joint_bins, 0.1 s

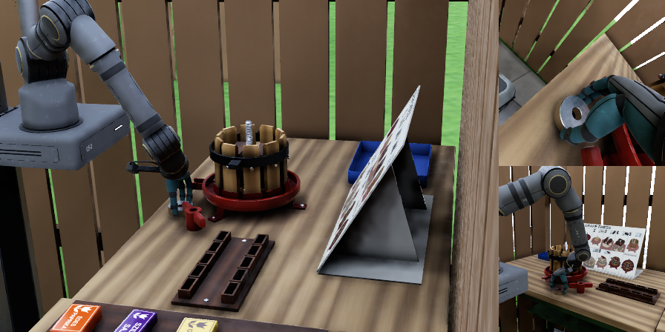R joints 47 56 25 104 18 44 -134, 396 -50 17, 0 2 -100, 0 100 2, 51, tips 13 6 104, 20 69 105, 5 69 105. Torso joints 577. Base. Camera 984 -1471 670, -27 90 -35, 96 27 -4

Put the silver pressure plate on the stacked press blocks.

129 121 130 132 129 131 130 113 128 128 128 128 128 128 128 128 128 128 128 128 128
